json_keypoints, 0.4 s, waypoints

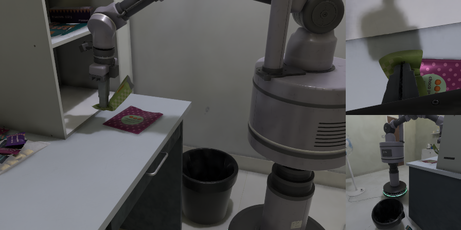R 159 634 832, 4 9 -100, 91 -42 0, 2. Camera -881 588 1282, 88 -16 -44, -18 -98 0
{"arm": {"points": [154.7, 623.0, 950.9, 149.4, 638.5, 831.6, 169.4, 629.3, 831.5]}}

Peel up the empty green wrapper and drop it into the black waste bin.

{"arm": {"points": [155.7, 614.4, 959.5, 147.3, 625.1, 839.7, 169.1, 615.0, 839.7]}}
